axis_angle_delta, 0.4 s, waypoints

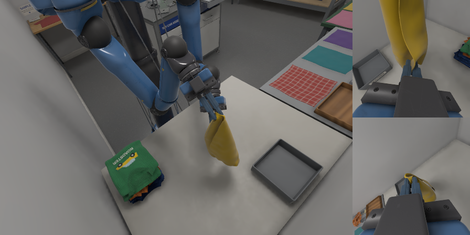R 551 -96 402, 82 -6 -57, -31 -88 -35, 8. L 504 -46 220, 65 -51 -56, -73 -63 -27, 6. Base. Camera 760 -329 796, -56 28 -78, 61 77 -16

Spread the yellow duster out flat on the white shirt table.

right position: 0.0 -0.3 -0.7; rotation: 0.74 0.18 -0.65 13.2; gripper: 0.6
left position: -0.2 3.9 1.0; rotation: 0.97 -0.07 -0.25 9.7; gripper: 0.0
base: 0.0 0.0 0.0
